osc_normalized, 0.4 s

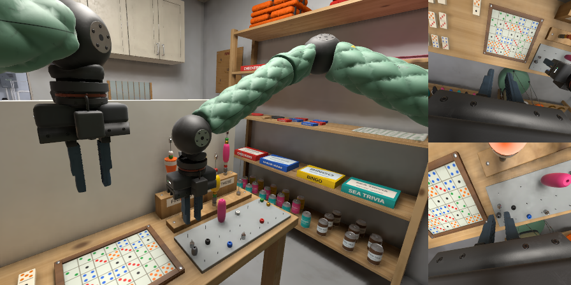R 596 211 97, 0 0 -100, -3 -100 0, 19. L 568 411 256, 0 0 -100, 5 -100 0, 24. Camera 215 438 401, 77 -58 -25, -60 -80 3

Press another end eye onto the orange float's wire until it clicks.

[-0.004, 0.003, -0.158, -0.009, 0.001, -0.011, 0.65, -0.001, 0.001, 0.000, 0.000, 0.000, 0.000, 0.56]
